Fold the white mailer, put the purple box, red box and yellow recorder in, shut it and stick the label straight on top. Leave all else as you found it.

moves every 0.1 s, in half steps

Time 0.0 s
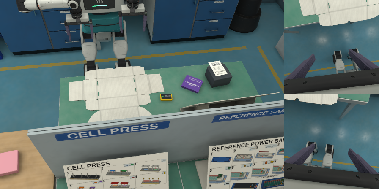C554 R412792573500600500401500487128e338735581 L494772572500600500401500487128e546717624

hold
R500496500 L500496500
R500488500e500488500 L500488500e500488500
R500476500e500476500 L500476500e500474500
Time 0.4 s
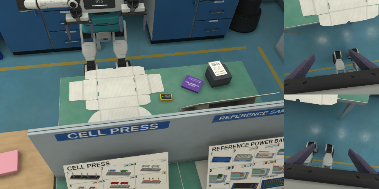C554 R412790573500600500401500487128e338734581 L494771571500600500401500487128e546716624

R500466500e500464500 L500466500e500464500
R500458500e500458500 L500456500e500460500
R500448500e501454502 L500448500e497456500
R500450500e501456502 L500452500e497458500
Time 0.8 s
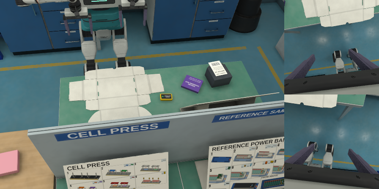C554 R412780573500600500401500487128e338726581 L494760572500600500401500487128e546707624

R500458500e500460500 L500458500e500460500
R500462500e500460500 L500460500e500460500
R500462500e500462500 L500464500e500460500
R500460500e500462500 L500462500e500460500
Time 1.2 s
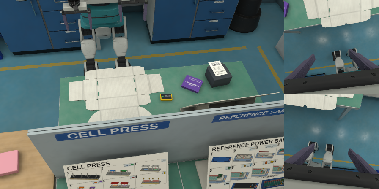C554 R412771573500600500401500487128e338717581 L494751572500600500401500486128e546698624

R500458500e500460500 L500458500e500460500
R500462500e500460500 L500460500e500460500
R500462500e500460500 L500462500e500460500
R500460500e500460500 L500462500e500460500
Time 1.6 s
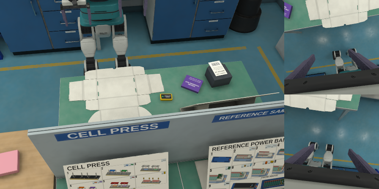C554 R412762573500600500401500487128e338708581 L494742572500600500401500487128e546689624

R500460500e500460500 L500460500e500460500
R500462500e500462500 L500462500e502460499
R500460500e500460500 L500460500e500460500
R500462500e500460500 L500462500e500460500
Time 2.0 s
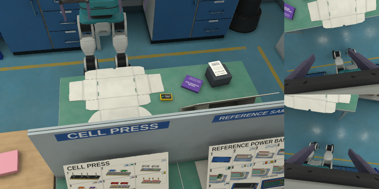C554 R412753573500600500401500487128e338699581 L494733572500600500401500486128e546681624

R500462500e500460500 L500460500e500460500
R500464500e500462500 L500464500e502462499
R500472500e499466498 L500472500e503464500
R500486500e499478498 L500486500e503476500
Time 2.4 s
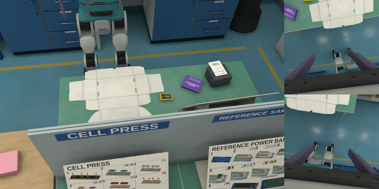C554 R412747573500600500401500487128e338691581 L494727572500600500401500487128e546672624

hold
hold
R500498500
hold
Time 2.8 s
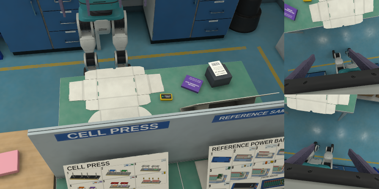C554 R412746573500600500401500487128e338690581 L494727572500600500401500486128e546671624

hold
B503500500
B512500502
B526500504
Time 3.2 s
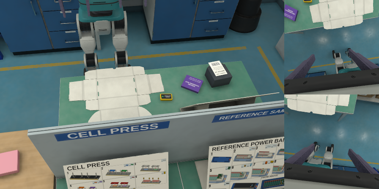C554 R412746570500600500401500487128e338690579 L494726569500600500401500486128e546671623

B539500506
B550500508
B557501509
B561501509
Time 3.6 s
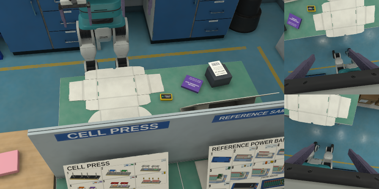C554 R418746547500600500401500484128e343690557 L500727548500600500401500484128e550671605

B560501509
B555500509
B547500508
B536500506
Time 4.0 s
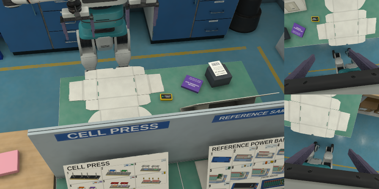C554 R424747524500600500402500482128e350690530 L506727527500600500402500481128e555671584

B523500503
B509500501
hold
hold
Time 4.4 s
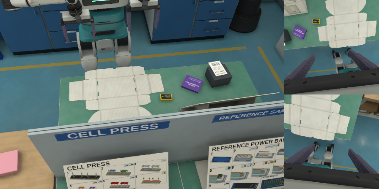C554 R425746520500600500402500481128e351690524 L507727523500600500402500481128e557671579

B501500500
L496504495501498502500
L488508494502494506500
L478512495502488512500
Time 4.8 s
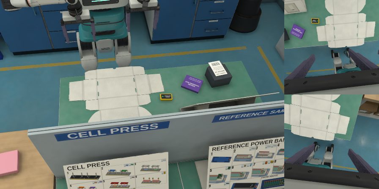C554 R425746520500600500402500481128e351690524 L505728522497600501403497478128e556672578

L468516492503484516500
L459522487505480519500e498506491
L451524483506474523500e497504490
L444524481507468528500e500510487
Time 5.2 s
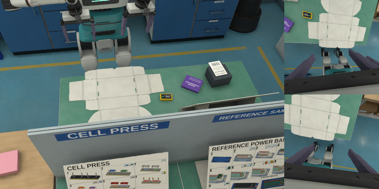C554 R425746520500600500402500481128e351690524 L496732519481598503409484461128e556673576

L437526479509462531500e502516483
L432526473515456534500e501518482
L428524465517450537500e502520480
L426520459521444539500e502522480
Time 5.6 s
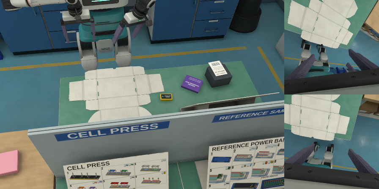C554 R425746520500600500402500481128e351690523 L481738513456590503435470430128e556677572

L427518451525438541500e501524479
L431518440531430545500e502526478
L440518428536424545500e502530478
L451520416542420546500e501532476
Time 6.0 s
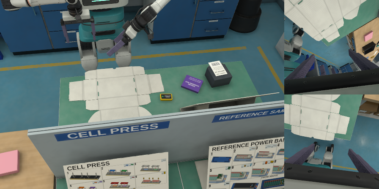C554 R425746520500600500402500481128e351690523 L467742499431572492490480403128e556682566

L466524407545414546500e502534478
L486532396549410548500e504536479
L508546388553406547500
L533562384556402547500
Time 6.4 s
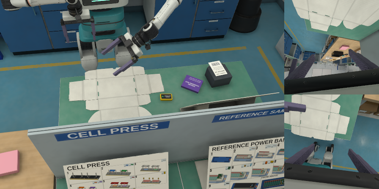C554 R425746520500600500402500481128e351690523 L464749479423555469548518414128e556689561

L556578388557398549500
L577576395553396550500
L582540404543398553500
L571480415531404557500
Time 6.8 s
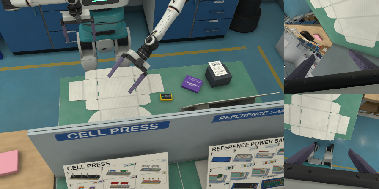C554 R425746520500600500402500481128e351690523 L479762456440547435573566480128e556698557

L565434427522410559500
L569422445519414559500
L576436467519416559500
L579456490521418558500e501486507
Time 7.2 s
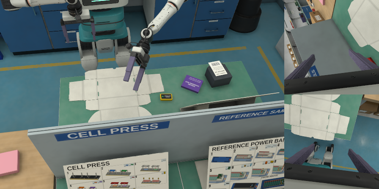C554 R425746520500600500402500481128e351690523 L496747444477540411524591535128e556695559

L582474509521420555500
L583484523522424549500
L592494529524428540500e504498505
L599500531528432529500e503506500
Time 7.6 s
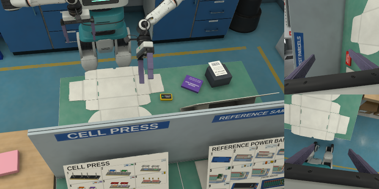C554 R425746520500600500402500481128e351690523 L515744450511553416468582548128e557693560

L595510539535440521500e502512496
L578522550543448522500e499516493
L557544552543448532500e493526482
L533570541538444541500e486540470
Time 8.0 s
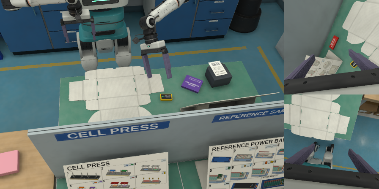C554 R425746520500600500402500481128e351690523 L530752460525579444432555548128e558697559

L514584527531442542500e480542465
L504584525527444537500e478540469
L497576525526448533500e477540472
L491568527524452530500e481540477
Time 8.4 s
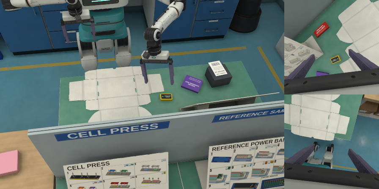C554 R425746520500600500402500481128e351690523 L530769466517594472406524522128e553706552

L488562530523456525500e482540478
L485556530522462524500
L486546527519468521500
L486538524518472516500
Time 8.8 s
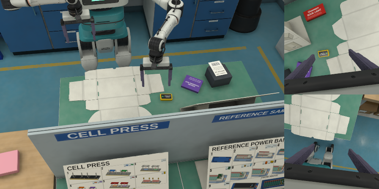C554 R425746520500600500402500481128e351690523 L527780472506599491400506497128e550714549

L488530520514476512500
L490524516512482508500
L492516512508488507500
L495510509505492503500
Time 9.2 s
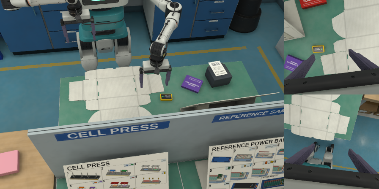C554 R425746520500600500402500481128e351690523 L525785475501600499401501486128e548717547

hold
L500500500501500502500
hold
hold
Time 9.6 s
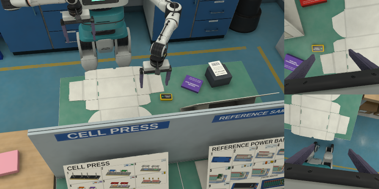C554 R425746520500600500402500481128e351690523 L525785476500600500401500484128e548717547

hold
R501502502502500499500
R506504508505502496500
R514504514511504494500
R523506522517504489500
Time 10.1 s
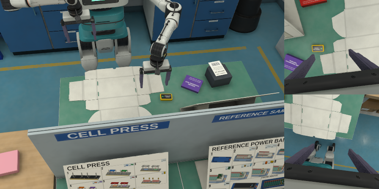C554 R427747521502600504402503483128e351691523 L525785476500600500401500484128e548717547

R534508529523508484500
R542506536529512479500e492520499
R548500541534514475500e490522500
R558492543539518472500e490528498
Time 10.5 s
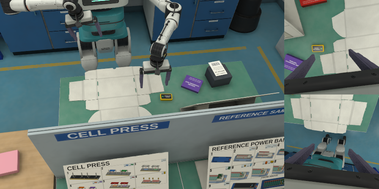C554 R435748529518595524402520493128e350695522 L525785476500600500401500484128e548718547

R567482541546524468500e489534496
R574470535552530466500e489538496
R580456523557534465500e485544497
R583442505561542464500e484542500
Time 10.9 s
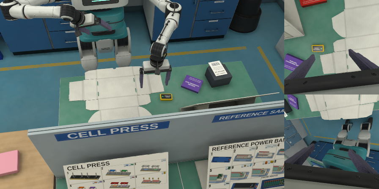C554 R451742537547573549412539525128e348703521 L525785476500600500401500484128e548718547

R582432478567548462500e480546503
R576426444571556464500e477554506
R566428406575562466500e476552509
R551440369579568467500e476556512
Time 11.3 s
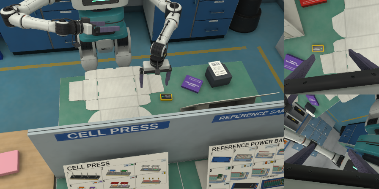C554 R468726526582529549443532576128e344713522 L525785476500600500401500484128e548718547

R527464329583576472500e474556516
R498498296588580478500e472554520
R465542274592584483500e476558522
R429596267595588488500e474554526
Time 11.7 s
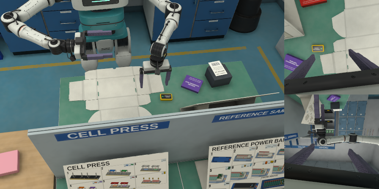C554 R469725484600496500499477597128e339725525 L525785476500600500401500484128e548718547

R408622289593584492500e479544525
R434578348583568492500
R475514405572552488500
R494486438567546487500
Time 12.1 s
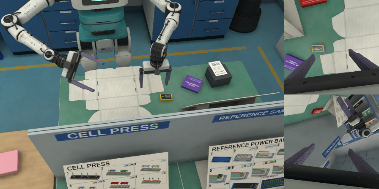C554 R456741449587506451536424555128e338728527 L525785476500600500401500484128e548718547

R494488454566544486500
R487496467566544486500e517470483
R482506481564544487500e514468486
R477514493561544487500e517468486
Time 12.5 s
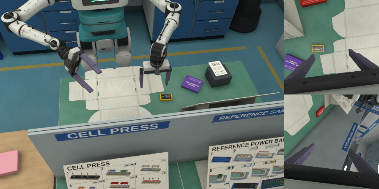C554 R453740442569528433536407499128e341722524 L525785476500600500401500484128e548718547

R467524493569550481500e517470486
R457534491582558468500e523480484
R457548494588566463500e525490483
R461552506586566464500e527490483 Le502498499
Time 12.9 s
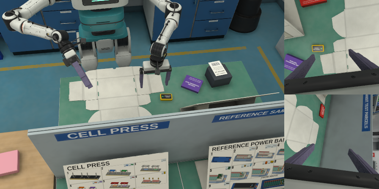C554 R445748440549556433502423437128e346717521 L525785476500600500401500484128e548718547

R468550523582564468500e527490486 Le501500502
R474544538578562473500e526492487
R483536552573560480500e527490486 Le502498499
R485534555567556485500e528492487 Le502500499
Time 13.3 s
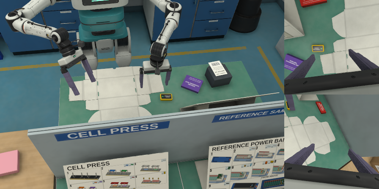C554 R439757448537581455453474416128e351715518 L525785475500600500401500484128e548717547

R476554537559558494500
R464574516551558506500
R459576510543556512500
R462566513537552514500
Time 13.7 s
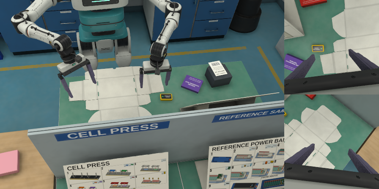C554 R432771454521595477421503439128e359717515 L525785475500600500401500484128e548717547

R466554515531548513500
R470548517526542513500
R474538516520536512500
R478528515516530510500
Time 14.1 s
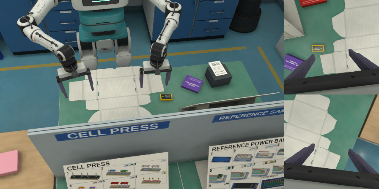C554 R426781457507599492405504469128e365719513 L525785476500600500401500484128e548717547

R483522514513524510500
R488516510509518508500e515496496
R492510506507512505500
R495504504503506503500
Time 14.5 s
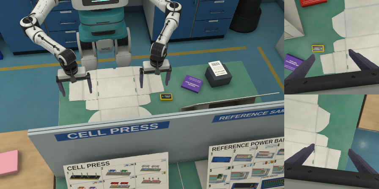C554 R423785459501600499401501483128e368719512 L525785475500600500401500484128e548717547

R498502501501502502500
hold
hold
R500500500
R500504500500500500460 L500502500500500500460
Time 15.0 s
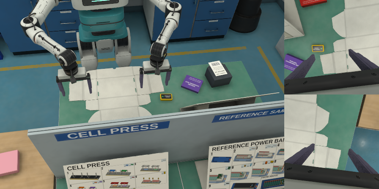C554 R423785460500600500401500485128e369719512 L525785476500600500401500484128e548717547

R500512500500500500460 L500512500500500500460
R500520500500500500460 L500520500500500500460
R500524500 L500524500
R500522500500500500460 L500522500500500500460
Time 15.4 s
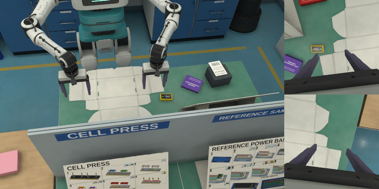C554 R423789460500600500401500485100e369721512 L525789476500600500401500484088e548719547

R500522500500500500460 L500522500500500500460
R500524500500500500460 L500524500500500500460
R500524500500500500460 L500524500499500498460
R500522500500500500460 L500522500499500498460
